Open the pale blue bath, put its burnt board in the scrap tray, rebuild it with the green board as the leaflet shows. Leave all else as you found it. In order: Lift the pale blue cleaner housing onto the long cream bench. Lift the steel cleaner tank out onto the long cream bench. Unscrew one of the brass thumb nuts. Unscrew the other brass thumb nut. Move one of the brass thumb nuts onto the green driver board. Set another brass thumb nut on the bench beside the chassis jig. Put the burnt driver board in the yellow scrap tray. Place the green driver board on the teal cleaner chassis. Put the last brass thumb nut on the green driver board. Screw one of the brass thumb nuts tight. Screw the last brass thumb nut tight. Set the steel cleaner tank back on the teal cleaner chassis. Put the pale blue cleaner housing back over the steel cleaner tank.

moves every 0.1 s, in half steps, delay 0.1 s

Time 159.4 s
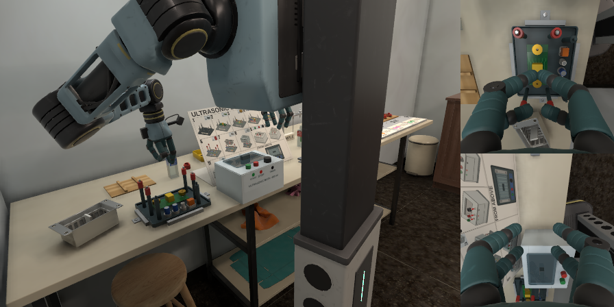C519 R541562514500600500559500419040t518472631i519529631m481528631r481472631e611479500 L444576460508600506558500419000t519507631i519493630m481487606r481513606e424523382

L501608496501500499500
L501604496
L501588496
L500556497
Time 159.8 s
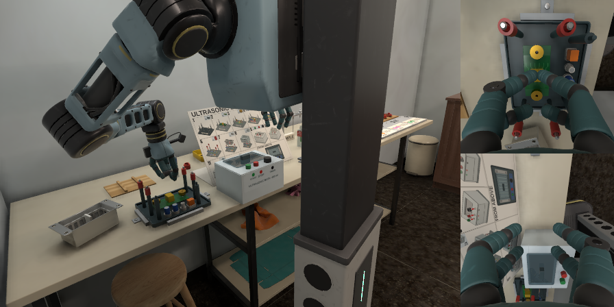C519 R541562514500600500559500419040t518472631i519529631m481528631r481472631e611479500 L444593460509599506558499419000t519507631i519493630m481487606r481513606e428528382

L498530496
L500510497
hold
hold
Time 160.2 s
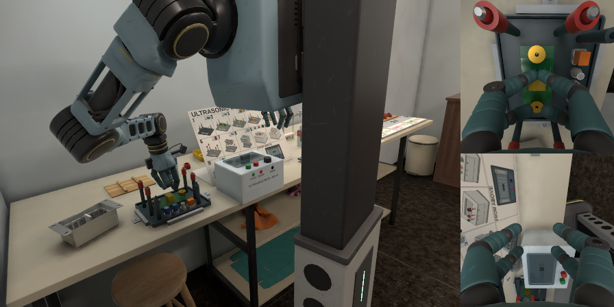C519 R541562514500600500559500419040t518472631i519529631m481528631r481472631e611479500 L444598460509599506558500419000t519507631i519493630m481487606r481513606e429529382

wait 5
L529518478
L550536467
L531536487
L491522524
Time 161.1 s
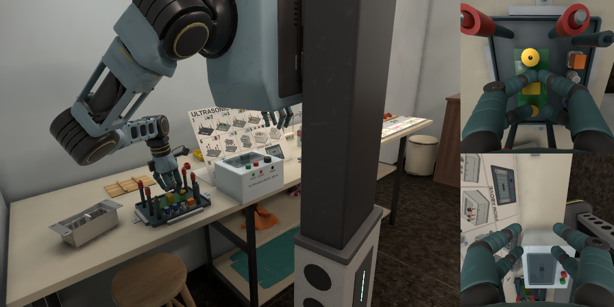C519 R541562514500600500559500419040t518472631i519529631m481528631r481472631e611479500 L448601457509599506558500419000t519507631i519493630m481487606r481513606e431531380

L459508560e511488562
L451498571
L467474530i500496502
L495454470t500494498
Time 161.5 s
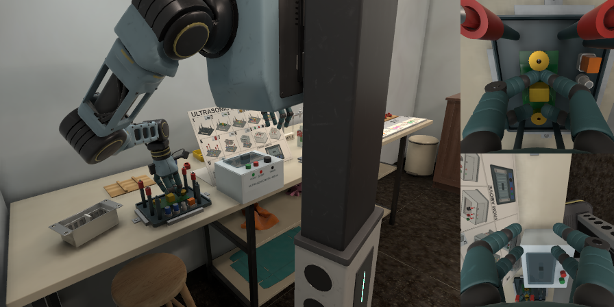C519 R541562513500600500559500419040t518472631i519529631m481528631r481472631e611479500 L444603463509599506558499419000t518509631i519495629m481487606r481513606e432530387

L534478433i500501500
R502496491500500500500 L561516431t500498499i500502499
L540532474
L497524524
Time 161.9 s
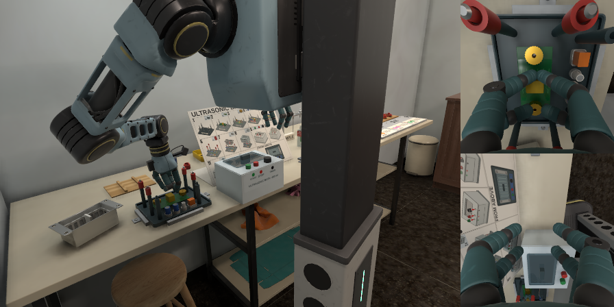C519 R541562513500600500559500419040t518472631i519529631m481528631r481472631e611479500 L448601457508599506558500419000t518507631i519493630m481487606r481513606e431531380

L460510564
L451498571
L470474527i500497502
L496454469t501494498e472484463
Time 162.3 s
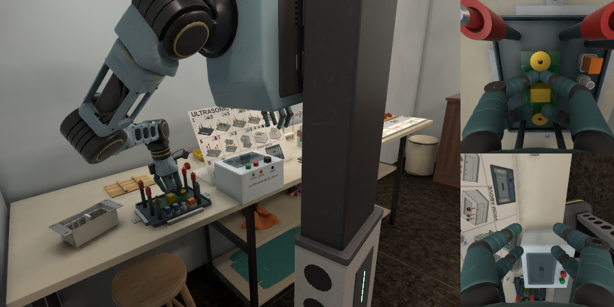C519 R541562513500600500559500419040t518472631i519529631m481528631r481472631e611479500 L444603463509599506558499419000t518509631i519495629m481487606r481513606e432530387

L535478432t501496499i500501500e476498437
L561518431t500498499
L539534473i500502499
L497526524
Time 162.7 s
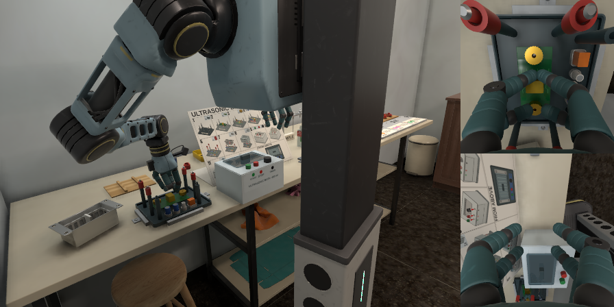C519 R541562513500600500559500419040t518472631i519529631m481528631r481472631e611479500 L447600458508599506558500419000t519506631i519493630m481487606r481513606e430530380

L460510564
L451498571
L469472528i500498501
L496454469t501495498
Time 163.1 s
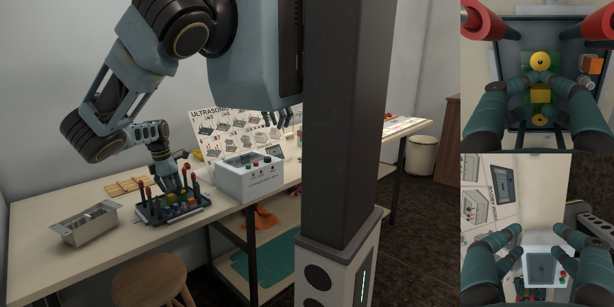C519 R541562513500600500559500419040t518472631i519529631m481528631r481472631e611479500 L444604463509599506558499419000t518508631i519496629m481487606r481513606e432530387

L535478432
L561516431t500498499
L539532473t500499500e508512491
L497524524i500502499
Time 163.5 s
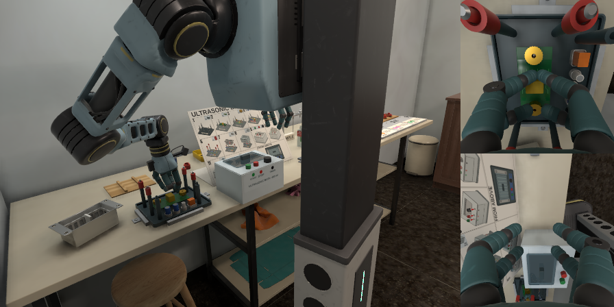C519 R541562513500600500559500419040t518472631i519529631m481528631r481472631e611479500 L448601457508599506558500419000t519507630i519493630m481487606r481513606e431531380

L460510564
L451498571
L470474527i500498501
L497454468t500494497
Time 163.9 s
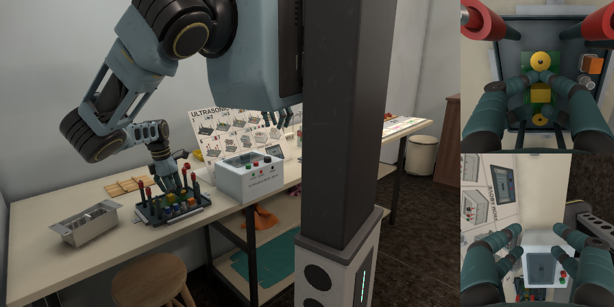C519 R541562513500600500559500419040t518472631i519529631m481528631r481472631e611479500 L444603463509599506558499419000t518509631i519495629m481487606r481513606e432530387

L535478432t500496498
L559516432t500498499
L539534473
L497526524
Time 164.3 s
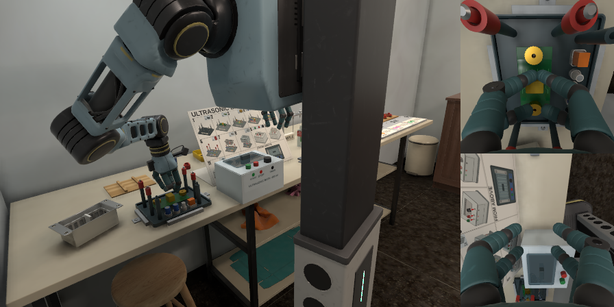C519 R541562513500600500559500419040t518472631i519529631m481528631r481472631e611479500 L447600458508599506558500419000t519506630i519493630m481487606r481513606e430530380

L460510564
L451498571i500502500
L470472527i500498502e491482522
L496454469t501494498e472482463
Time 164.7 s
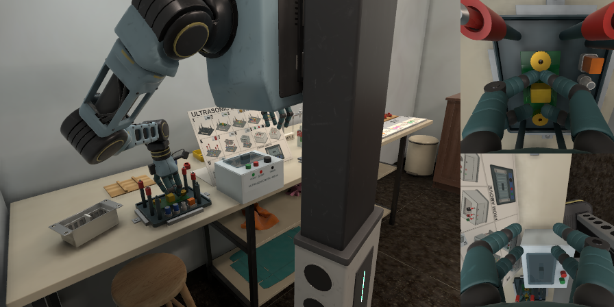C519 R541562513500600500559500419040t518472631i519529631m481528631r481472631e611479500 L443603465509599506558499419000t518508631i519495629m481487606r481513606e432530388

L537478431t500496499i500501499
L561518431t500498499
L539534473
L495524526
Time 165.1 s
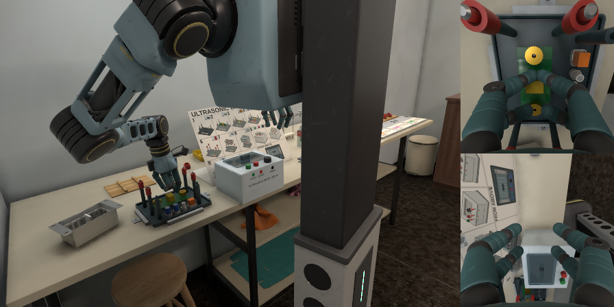C519 R541562513500600500559500419040t518472631i519529631m481528631r481472631e611479500 L448601457508599506558500419000t519507631i519493630m481487606r481513606e430531380

L460510564
L452498573
L476478529i500498502
L500458476t501494498
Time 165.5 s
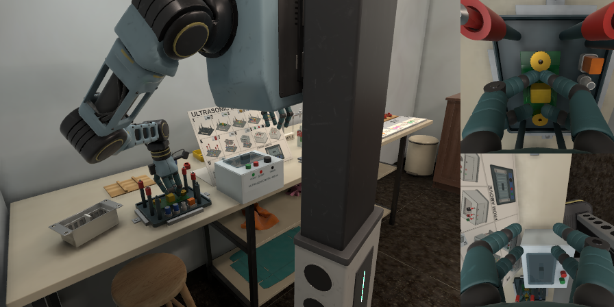C519 R541562513500600500559500419040t518472631i519529631m481528631r481472631e611479500 L444604463509599506558499419000t518509631i519495629m481487606r481513606e432530387

L511460453t500496499i500501500
L508474459t500498499
hold
hold
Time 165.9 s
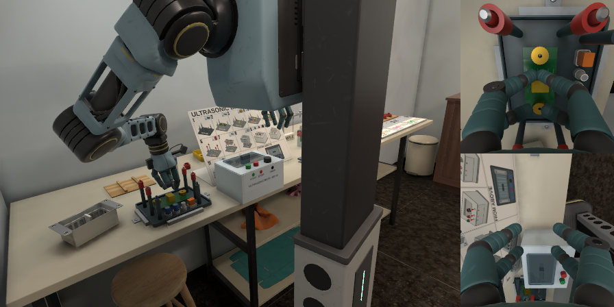C519 R541562513500600500559500419040t518472631i519529631m481528631r481472631e611479500 L444598460508599507558500419000t519507630i519493630m481487606r481513606e429529382

hold
hold
L530522482
L551540468500498500500e511516485
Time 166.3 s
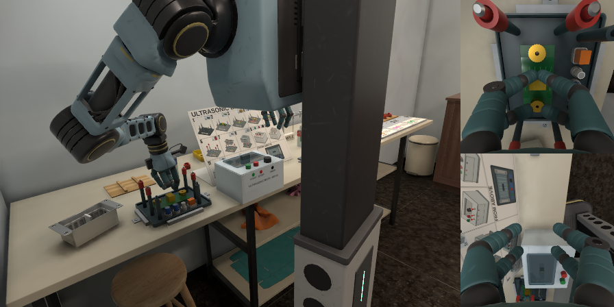C519 R541562514500600500559500419040t518472631i519529631m481528631r481472631e611479500 L444598460509599506558500419000t519507630i519493630m481487606r481513606e429529382

L534540490
L493524526
L459510563
L449498573
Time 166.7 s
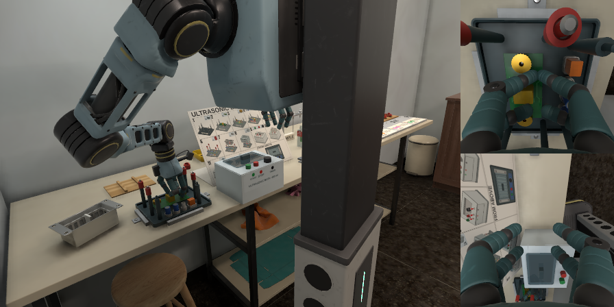C519 R541562513500600500559500419040t518472631i519529631m481528631r481472631e611479500 L449603458508599506559500419000t519508631i519497628m481487606r481513606e431531382

L467474532i500493503
L496454472t501493498i500497501
L537478433i500501500
L561516431t500498499
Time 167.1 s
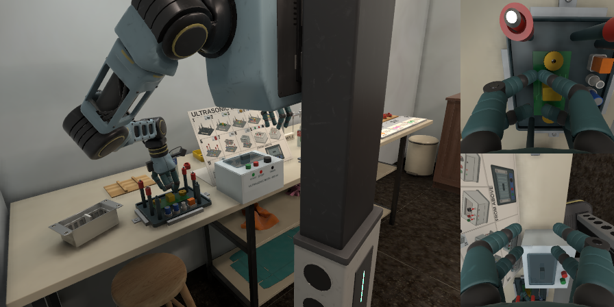C519 R541563514500600499559499419040t518472631i519529631m481528631r481472631e611479500 L443601465509599506559499419000t519507630i519493630m481487606r481513606e431529386

L540532474i500503499
L497526524
L460510564
L449498573t500498499e508482568
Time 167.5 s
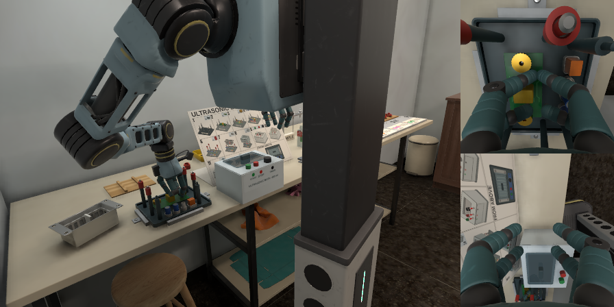C519 R541562513500600500559500419040t518472631i519529631m481528631r481472631e611479500 L448604459508599506559499419000t519509631i519498627m481487606r481513606e432531384

L469474531i500494503
L496454472t501493498i500498501
L537478433t501495499i500501500
L561516431t500498499
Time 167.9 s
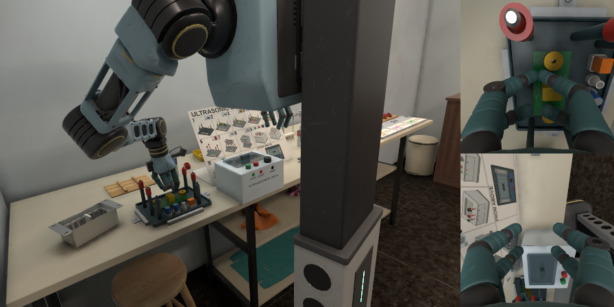C519 R541563514500600499559499419040t518472631i519529631m481528631r481472631e611479500 L443600463509599506559500419000t519506630i519493630m481487606r481513606e430529383

L540534474
L495526526t500499499
L459510565i500502499
L449498573
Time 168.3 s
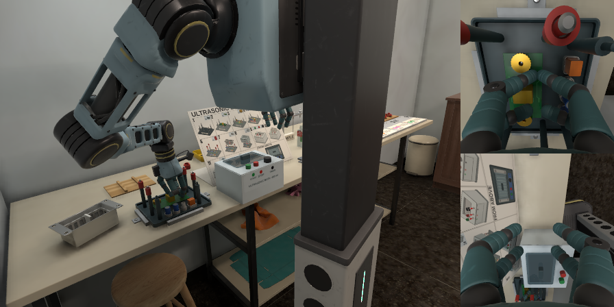C519 R541562513500600500559500419040t518472631i519529631m481528631r481472631e611479500 L448604459508599505559499419000t519510631i519499627m481487606r481513606e432531384

L469472531i500493503
L497454470t500493498i500495502
L537478433i500499500e478498436
L561516431t500498499
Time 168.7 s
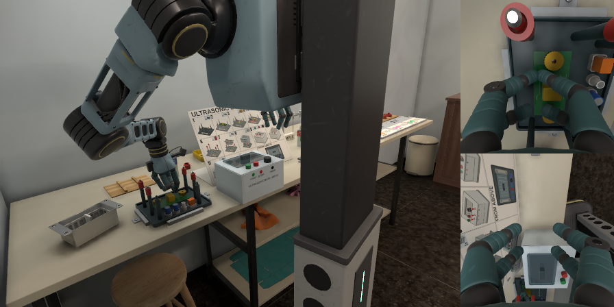C519 R541563514500600499559499419040t518472631i519529631m481528631r481472631e611479500 L443601465509599506559499419000t519506630i519494630m481487606r481513606e431529386

L540532474i500503499
L497526524t500500499
L460510564t500499500
L449498573t500498500
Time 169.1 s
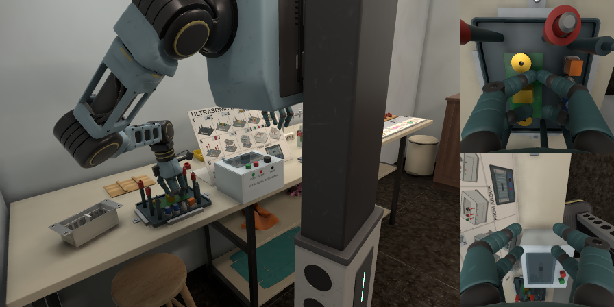C519 R541562513500600500559500419040t518472631i519529631m481528631r481472631e611479500 L449604458508599506559500419000t519507630i519496629m481487606r481513606e431531382

L469474531i500495503
L497454470t501494498
L535478432i500499500
L561516431t500498499i500501499
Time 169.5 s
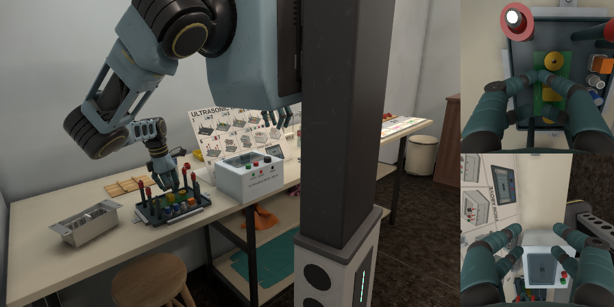C519 R541563514500600499559499419040t518472631i519529631m481528631r481472631e611479500 L443601465509599506559499419000t518506631i519494630m481487606r481513606e431529386

L540532474t500499499
L498526526e513502533
L460512564t500499499
L449498573i500500501
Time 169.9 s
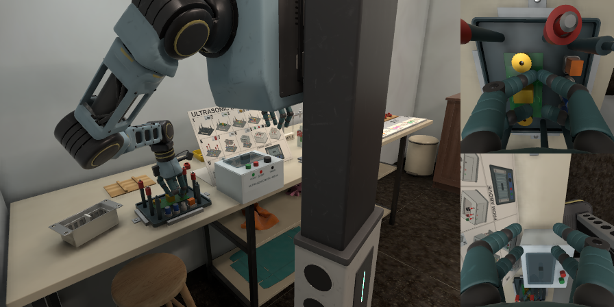C519 R541562513500600500559500419040t518472631i519529631m481528631r481472631e611479500 L449604458508599506559500419000t519507631i519496628m481487606r481513606e432531382

L469472531i500494504
L496454472t501493498
L537478433i500499500
L562516432t500497499i500501499
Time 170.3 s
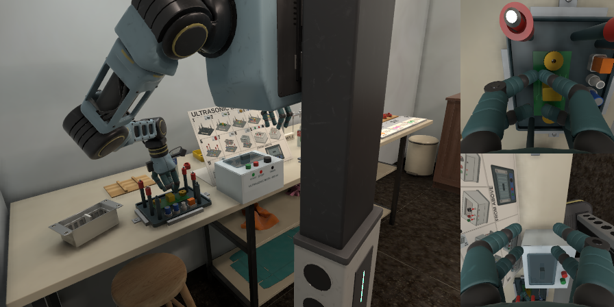C519 R541563514500600499559499419040t518472631i519529631m481528631r481472631e611479500 L443601465509599506559499419000t519507631i519494630m481487606r481513606e431529386

L540532474t500499499
L497526524i500503499
L460510564
L451498574
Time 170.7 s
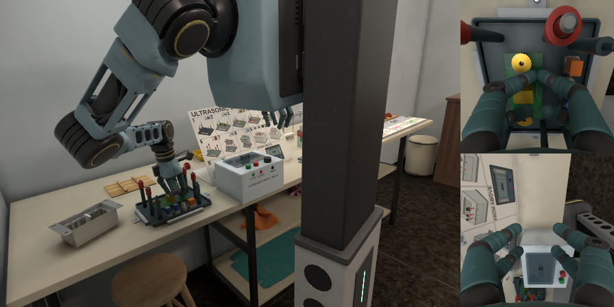C519 R541562513500600500559500419040t518472631i519529631m481528631r481472631e611479500 L449604458508599506559500419000t519508631i519496628m481487606r481513606e432531382

L474476534i500493503e492484523
L501456479t500492498i500497501e473484470
L514456453t501492498i500499500
L511470458t500497499i500502499
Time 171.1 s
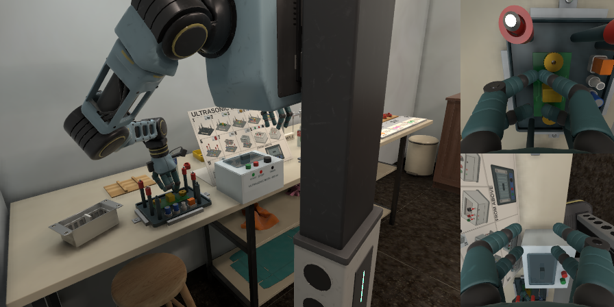C519 R541563514500600499559499419040t518472631i519529631m481528631r481472631e611479500 L443600464509599506559500419000t519506630i519493630m481487606r481513606e430529384

Lt500499499
Lt500500499
hold
hold
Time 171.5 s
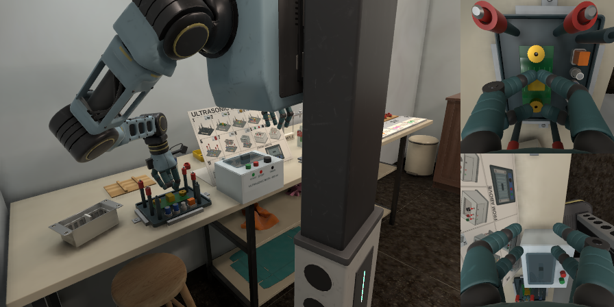C519 R541562513500600500559500419040t518472631i519529631m481528631r481472631e611479500 L444598460508599506559500419000t519506630i519493630m481487606r481513606e429528382

Lt500499500
L504502493
L529524478
L548544468
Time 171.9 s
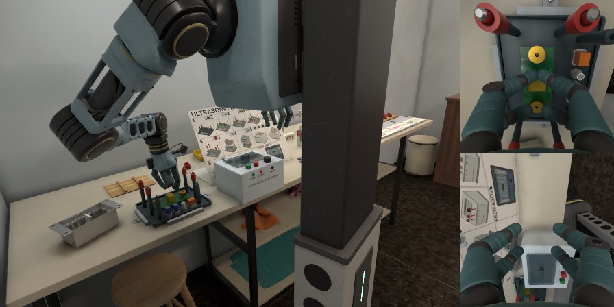C519 R541562513500600500559500419040t518472631i519529631m481528631r481472631e611479500 L445598460508599506559500419000t519507631i519493630m481487606r481513606e429529382

L528542490
L490524526
L457508561
L448498571
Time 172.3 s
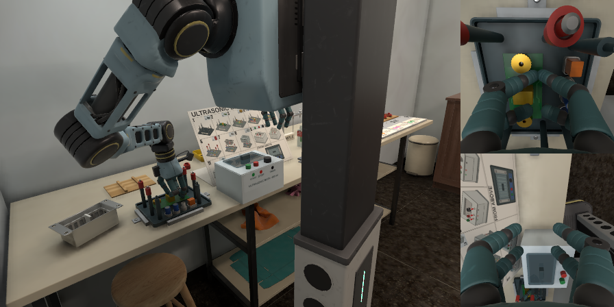C519 R541562513500600500559500419040t518472631i519529631m481528631r481472631e611479500 L448604459508599505559499419000t519509632i519499627m481487606r481513606e432531384

L467474532i500493504
L495454473t500493497
L537478433t500494497i500500501
L561516431t500497499i500502499
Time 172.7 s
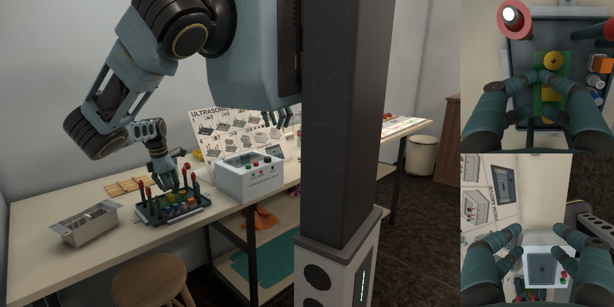C519 R541563514500600499559499419040t518472631i519529631m481528631r481472631e611479500 L443601464509599506559499419000t519507631i519493630m481487606r481513606e431529386

L539532473t500499500e510512493
L497524524
L460510564
L449498573
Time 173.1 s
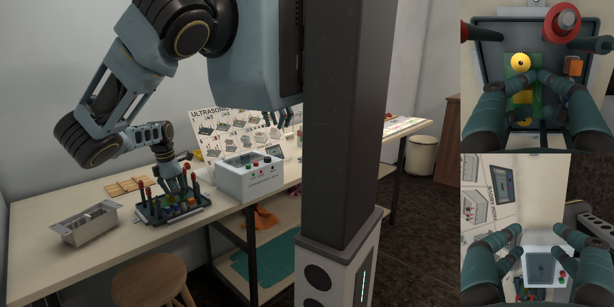C519 R541562513500600500559500419040t518472631i519529631m481528631r481472631e611479500 L449604458508599506559500419000t518507631i519495629m481487606r481513606e431531382

L470474530i500496502
L497454470t501495497
L537478431i500499500
L561516431t500498499i500501500
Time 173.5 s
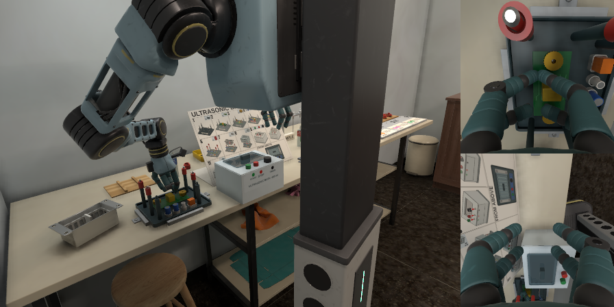C519 R541563514500600499559499419040t518472631i519529631m481528631r481472631e611479500 L443601464509599506559499419000t518506631i519494629m481487606r481513606e431529386

L540532474t500499500
L497526524
L460510564
L449498573
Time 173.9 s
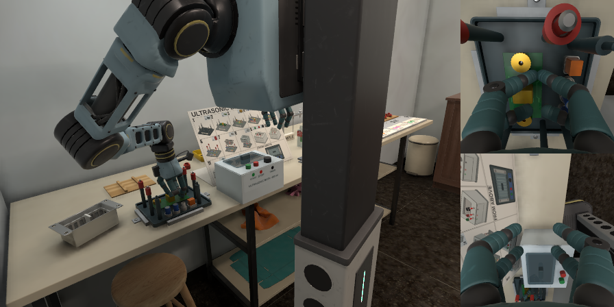C519 R541562513500600500559500419040t518472631i519529631m481528631r481472631e611479500 L448604459508599506559499419000t519509631i519498628m481487606r481513606e432531384

L469472531i500494502e490482523
L497454470t501494497e470482464
L535478432t501495497i500499500
L561516431t500498499i500501500
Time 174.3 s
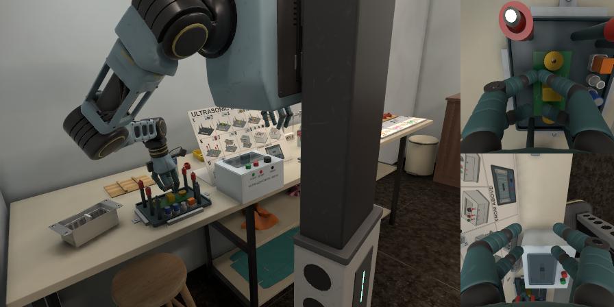C519 R541563514500600499559499419040t518472631i519529631m481528631r481472631e611479500 L443601464509599506559499419000t519507630i519494629m481487606r481513606e431529386

L540534474
L497526524i500503499
L460510564t500499500
L449498573
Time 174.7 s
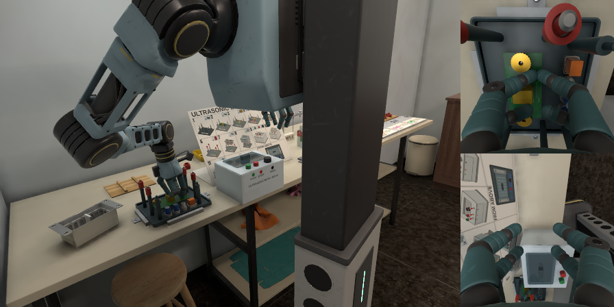C519 R541562513500600500559500419040t518472631i519529631m481528631r481472631e611479500 L449604458508599506559500419000t519507630i519496629m481487606r481513606e431531382

L469472531i500495503
L497454470t501494498
L535478432i500499501
L561516431t500498499
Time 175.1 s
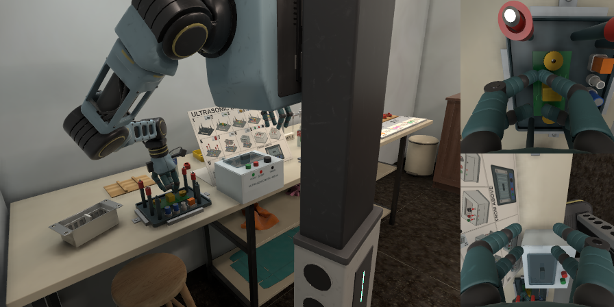C519 R541563514500600499559499419040t518472631i519529631m481528631r481472631e611479500 L443601464509599506559499419000t519507631i519494630m481487606r481513606e431529386

L539532476t500499499i500502499
L497526524e513502533
L460512564e513490563
L451498571t500498499e510484566
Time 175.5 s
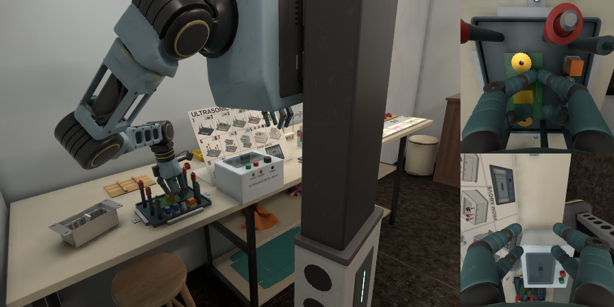C519 R541562513500600500559500419040t518472631i519529631m481528631r481472631e611479500 L448604459508599506559499419000t519509631i519498628m481487606r481513606e432531384

L470472530i500495502e492484520
L495454473t500491497i500495502
L536480435t500494498i500499500
L561516434t500497499i500501500
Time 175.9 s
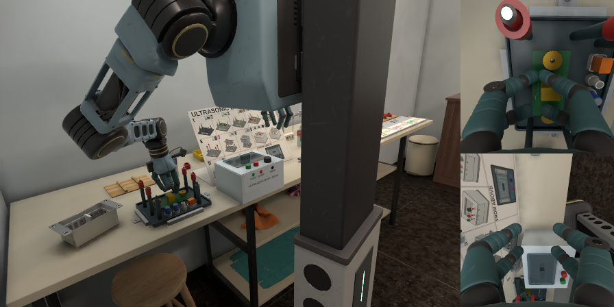C519 R541563514500600499559499419040t518472631i519529631m481528631r481472631e611479500 L443600463509599506559500419000t519507630i519493630m481487606r481513606e430529383

L540532474
L497524524t500499500
L460510564
L449498573t500498499
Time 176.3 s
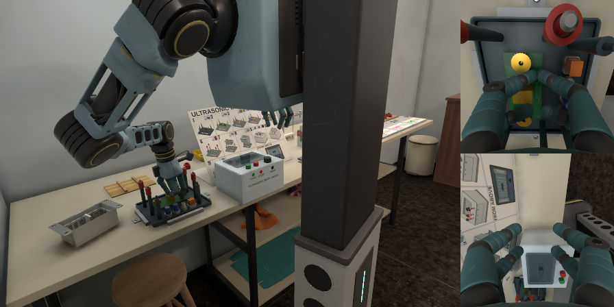C519 R541562513500600500559500419040t518472631i519529631m481528631r481472631e611479500 L449604458508599506559500419000t519507631i519496628m481487606r481513606e431531382

L473476535i500493504
L499456483t500493497i500492504
L512456457i500498501
L511470461t500497499i500501499
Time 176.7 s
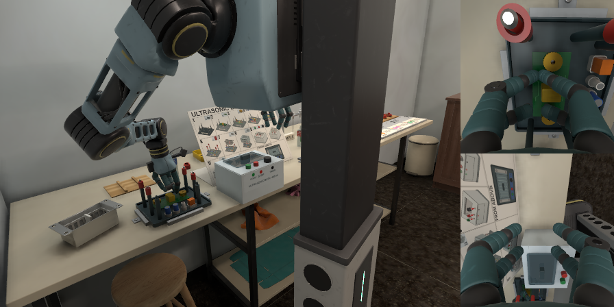C519 R541563514500600499559499419040t518472631i519529631m481528631r481472631e611479500 L443602465509599506559499419000t518507631i519494630m481487606r481513606e432529387

Lt500499499
L500496492
hold
Lt500499500i500502499
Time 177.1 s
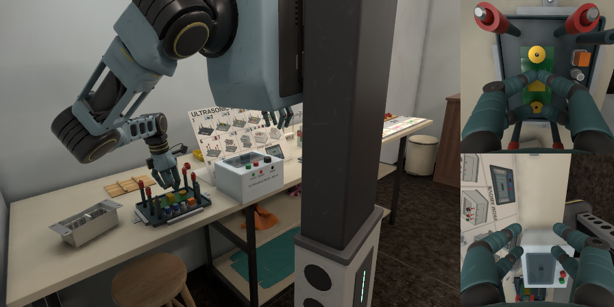C519 R541562513500600500559500419040t518472631i519529631m481528631r481472631e611479500 L444598460508599506559500419000t518507630i519493630m481487606r481513606e430529382

L515512487
L542536466e506512481
L540544471
L509534505501502499500
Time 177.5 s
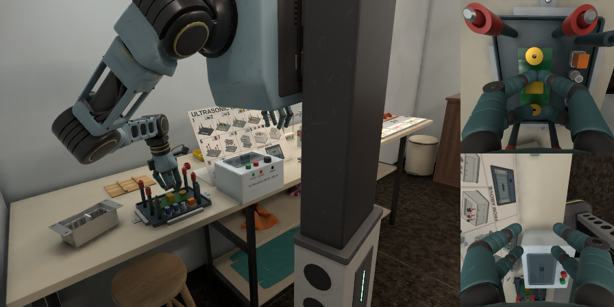C519 R541562514500600500559500419040t518472631i519529631m481528631r481472631e611479500 L448601458508599506559500419000t518507631i519493630m481487606r481513606e430530380

L472516545
L452506573
L457486556i500495503
L478458509t500490497i500481509
